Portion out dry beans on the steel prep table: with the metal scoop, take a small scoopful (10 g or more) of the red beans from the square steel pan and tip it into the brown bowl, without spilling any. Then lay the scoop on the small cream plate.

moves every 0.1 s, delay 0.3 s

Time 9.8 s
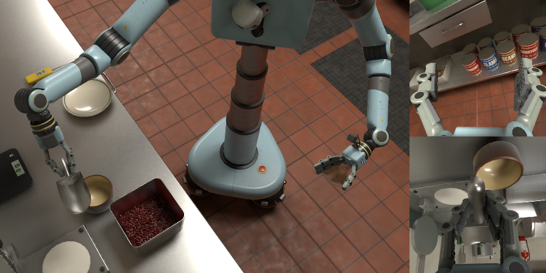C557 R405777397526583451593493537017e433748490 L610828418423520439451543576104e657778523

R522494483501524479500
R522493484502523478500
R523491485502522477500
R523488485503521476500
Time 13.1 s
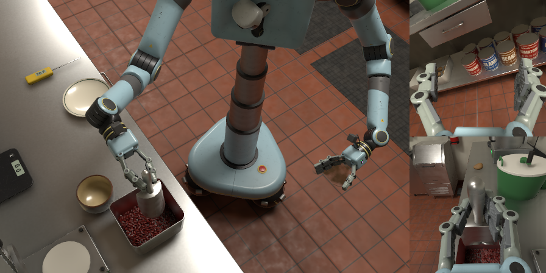C557 R467745373558515420419500442017e455768490 L611828418423520439451542576104e657778523

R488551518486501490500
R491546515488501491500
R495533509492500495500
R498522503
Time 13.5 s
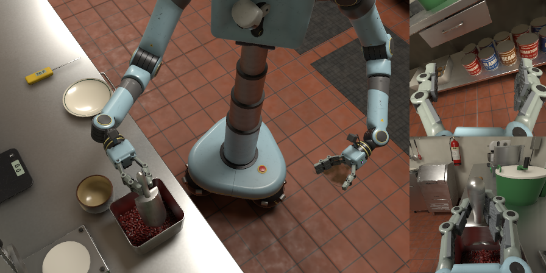C557 R462764380557491419418500443017e455776502 L610828418423520439451543576104e657778523

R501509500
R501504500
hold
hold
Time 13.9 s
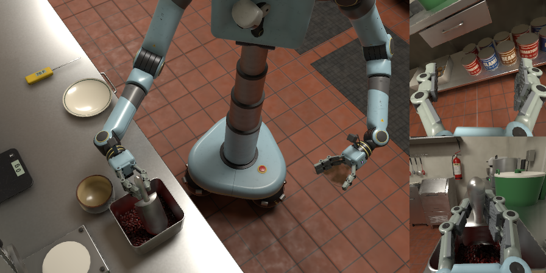C557 R460776383556479420418499443017e457777502 L610828418423520439451543576104e657778523

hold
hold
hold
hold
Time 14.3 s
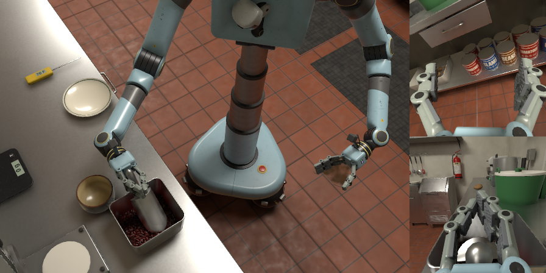C557 R460776383556479420418499443000e457777502 L610828418423520439451543576104e657778523

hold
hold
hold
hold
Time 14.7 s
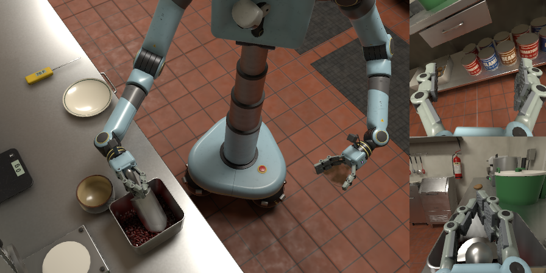C557 R460776383556480420418499443000e457777502 L611828418423520439451543576104e657778523

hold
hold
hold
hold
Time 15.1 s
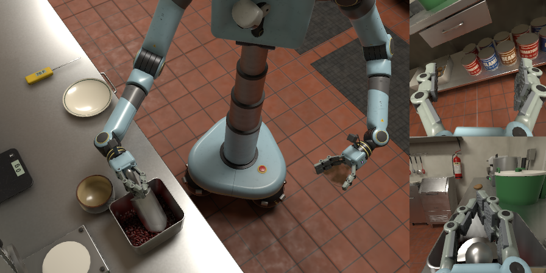C557 R460776383556480420418499443000e457777502 L611828418423520439451543576104e657778523

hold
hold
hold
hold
